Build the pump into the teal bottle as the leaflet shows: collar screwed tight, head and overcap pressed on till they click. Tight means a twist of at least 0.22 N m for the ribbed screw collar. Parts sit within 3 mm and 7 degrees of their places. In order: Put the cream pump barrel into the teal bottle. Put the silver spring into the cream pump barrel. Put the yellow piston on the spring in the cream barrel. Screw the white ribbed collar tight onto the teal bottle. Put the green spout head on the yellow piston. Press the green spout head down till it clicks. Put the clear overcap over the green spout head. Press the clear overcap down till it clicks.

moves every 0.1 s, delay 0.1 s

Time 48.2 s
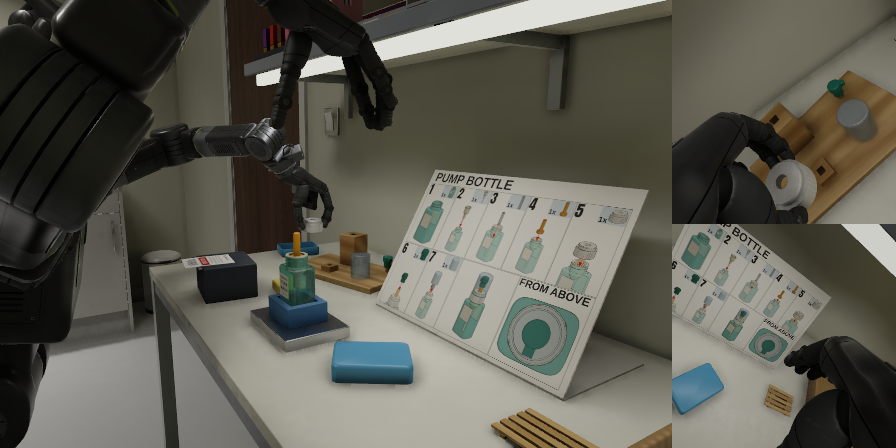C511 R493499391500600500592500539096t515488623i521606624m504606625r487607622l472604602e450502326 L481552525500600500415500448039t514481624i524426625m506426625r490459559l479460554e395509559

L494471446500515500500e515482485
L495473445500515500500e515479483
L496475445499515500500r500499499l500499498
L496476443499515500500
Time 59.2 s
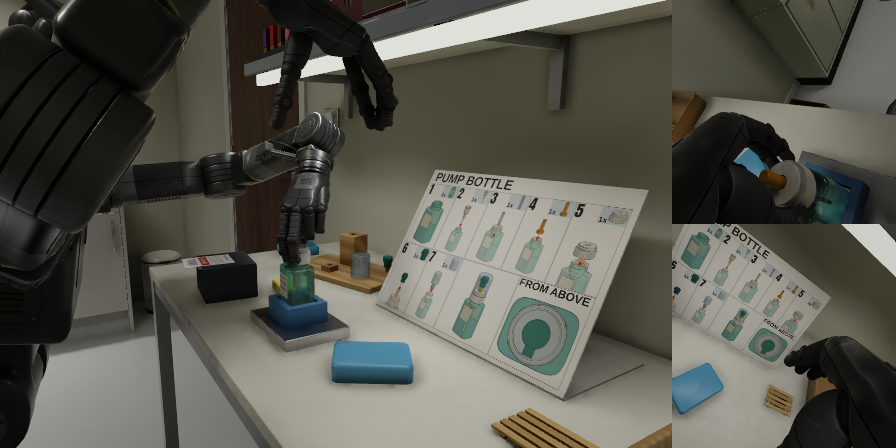C511 R493499391500600500592500539096t515488623i521606624m504606625r487607622l472604602e450502326 L478553455498600500526501596039t516481624i524427625m506426625r490457556l478459551e432527526

L499499501500507500500t500501500i500499500m500499500
Lt500501500i500499500
L499499501500496499500t500501500i500498500m500498500
L499499501500486500500t500502500i500498500m500498500e494497512
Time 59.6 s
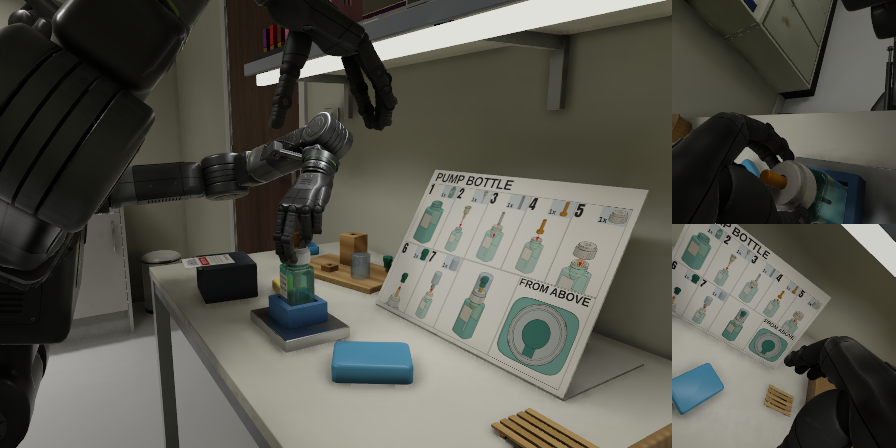C511 R492499391500600500592500539096t515488623i521606624m504606625r487607622l472604602e450501326 L478553455498600500536501593043t516483624i524425625m506424625r490457556l478459551e434527522

L499499501500475500500t500506500i500494500m500494500r500501502l500501501
L498499501501462500500t499505500r500502504l500501504
L498499500500454500500r501503505l501502506e480490532
L498499500499451500500m501499500r500501506
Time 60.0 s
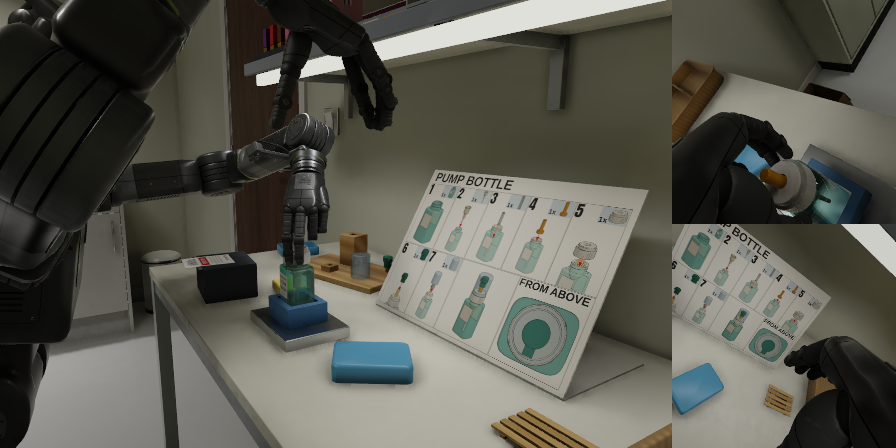C511 R493499391500600500592500539096t515488623i521606624m504606625r487607622l472604602e450501326 L478554455498600500485500599054t515488624i524419625m506418626r490459560l478460554e427525534

L498498500499451500500
L498498500500452500500r500500504l500500502
L499498500500454500500r500500502
L499499500499453500500r500500502l500500502e495468495
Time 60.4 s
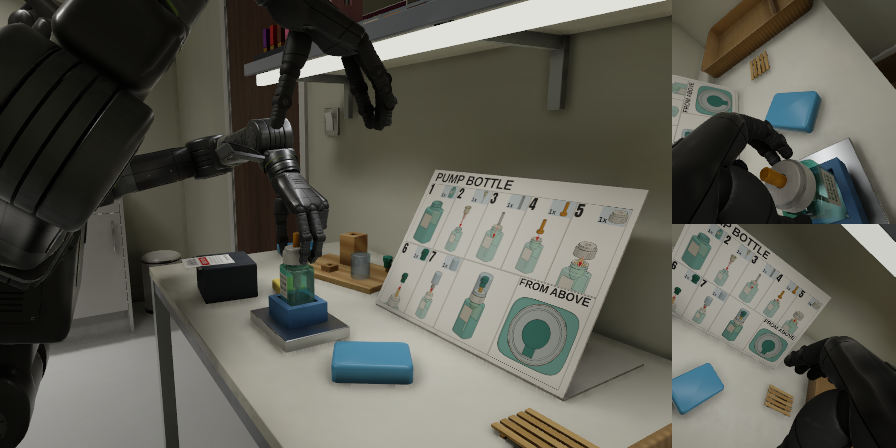C511 R492499391500600500592500539096t515488623i521606624m504606625r487607622l472604602e450502326 L478554455498600499431500573055t515489624i524419625m507418625r490460564l478461558e421517540

L499499500499453500500
L499499500500452500500l501500501
L499499500500450500500t500499500i500501500m500501500e512474467
L499499500500455500500t500495500i500505500m500505500
